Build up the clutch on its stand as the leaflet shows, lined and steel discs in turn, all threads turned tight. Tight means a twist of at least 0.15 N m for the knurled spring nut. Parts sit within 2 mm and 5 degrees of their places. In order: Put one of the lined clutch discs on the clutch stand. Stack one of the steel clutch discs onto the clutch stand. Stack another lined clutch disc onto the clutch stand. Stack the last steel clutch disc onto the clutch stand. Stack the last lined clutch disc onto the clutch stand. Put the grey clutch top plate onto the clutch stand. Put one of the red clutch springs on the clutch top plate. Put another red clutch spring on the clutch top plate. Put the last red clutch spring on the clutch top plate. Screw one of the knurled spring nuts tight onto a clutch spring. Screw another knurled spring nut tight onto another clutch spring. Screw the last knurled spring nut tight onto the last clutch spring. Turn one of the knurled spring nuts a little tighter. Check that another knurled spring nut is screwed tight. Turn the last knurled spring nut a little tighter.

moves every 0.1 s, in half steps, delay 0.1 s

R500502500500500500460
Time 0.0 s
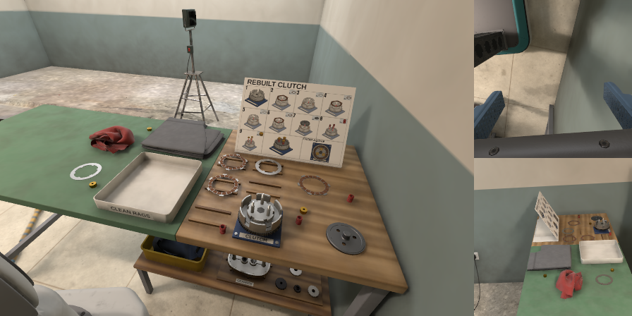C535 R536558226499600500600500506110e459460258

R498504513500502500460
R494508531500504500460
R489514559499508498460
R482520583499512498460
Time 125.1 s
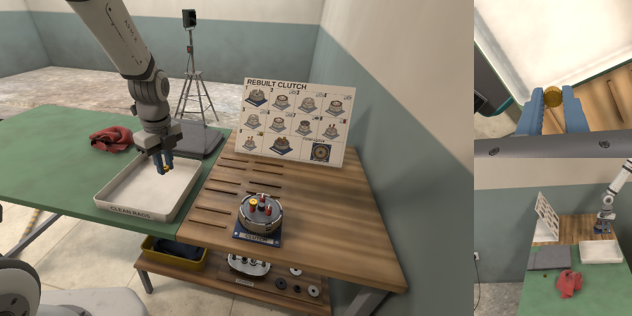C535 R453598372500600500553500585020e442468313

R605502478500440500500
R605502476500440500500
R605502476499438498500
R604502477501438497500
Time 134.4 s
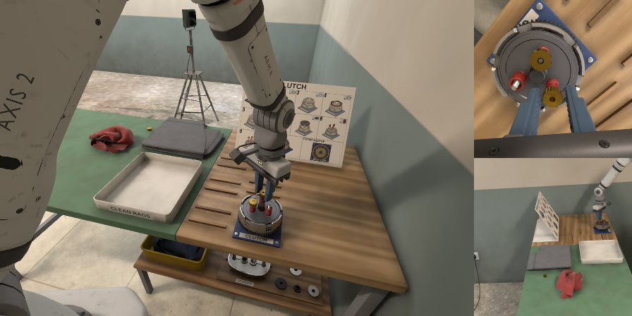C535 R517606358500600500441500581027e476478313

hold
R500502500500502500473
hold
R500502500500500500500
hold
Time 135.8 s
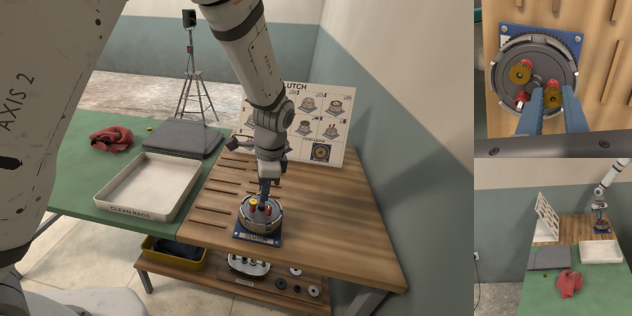C535 R517606358500600500512500599019e476478313

R498502501503614501500
R498502501503612501500
R499502503501612502500
R499502503500614500500
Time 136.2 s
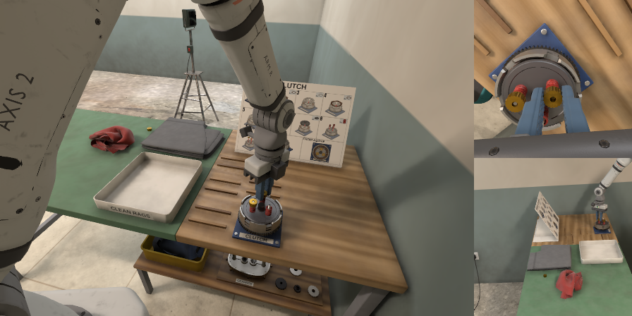C535 R517606358500600500582500558019e476478313

R501502502500614500500
R501502502502614499500
R501502502502614499500
R501502502503612501500
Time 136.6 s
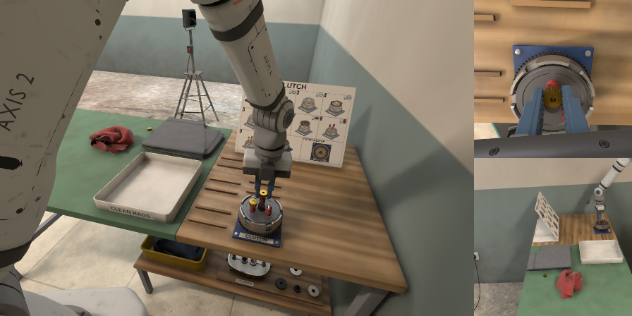C535 R517606358500600499597500478019e476478313

R501502502503612501500
R501502502502614499500
R501502502500614500500
R501502502500612500500
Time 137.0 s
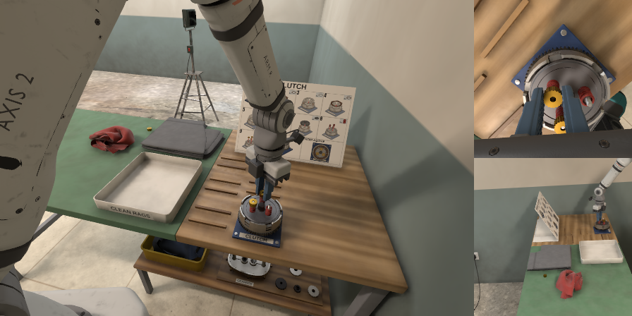C535 R517606358500600500549500413019e476478313

R501502502502612499500
R501502502502614499500
R501502502502614499500
R500502500503614501500
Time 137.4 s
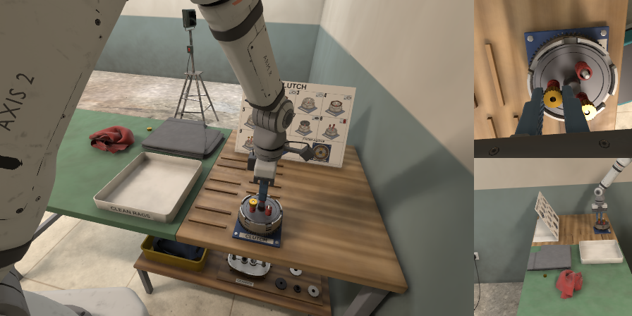C535 R517606358500600499468500405019e476478313

R500502500503614501500
R500502500502612499500
R500502500500612500500
R500502500500614500500
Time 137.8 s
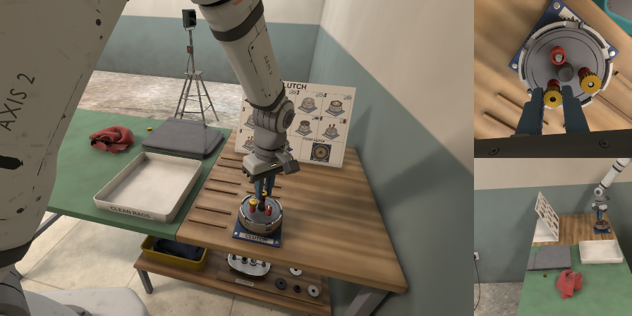C535 R517606358500600500408500460019e476478313

R500502500502614499500
R500502500502606499500
R500502500500566500500
R500502500500524500500
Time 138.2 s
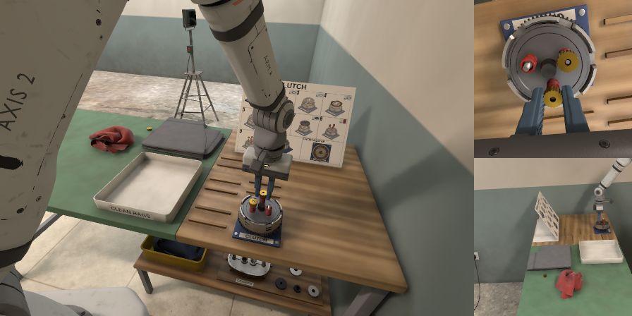C535 R517606358500600500408500540019e476478313

hold
hold
R500502500500500500510
R500502500500500500508
hold
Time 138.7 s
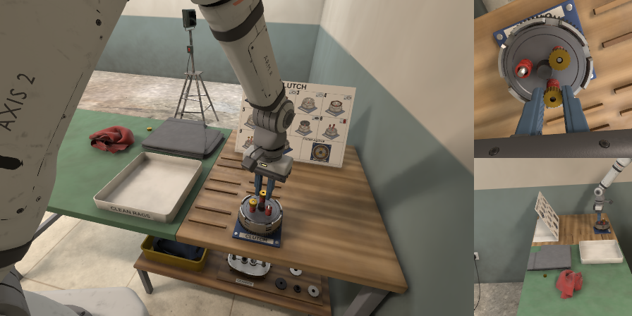C535 R517606358500600500413500550019e476478313

hold
R500502500500492500500
R500502500500454500500
R500502500500412500500
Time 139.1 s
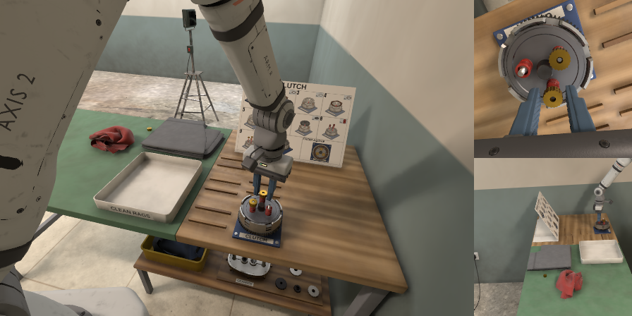C535 R517606358500600500412500548027e476478313

R500502500500392500500
R500502500500388500500
R500502500500386500500
R500502500500386500500
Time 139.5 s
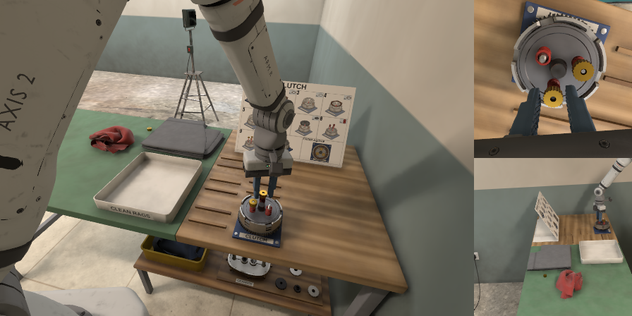C535 R517606358500600500403500478027e476478313

R500502500500386500500
R500502500499388498500
R499502498499388498500
R499502498500386500500
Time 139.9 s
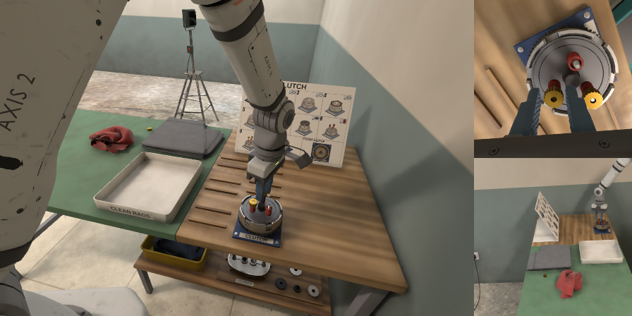C535 R517606358500600500451500413027e476478313

R500502500500386500500
R501502502500388500500
R500502500499388498500
R500502500499386498500
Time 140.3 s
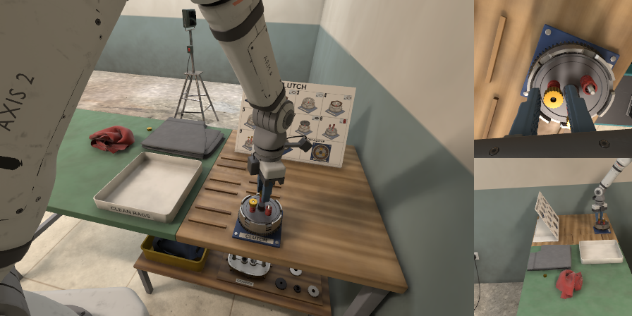C535 R517606358500600500532500405027e476478313

R500502500497386499500
R500502500498386501500
R500502500500386500500
R499502498500388500500
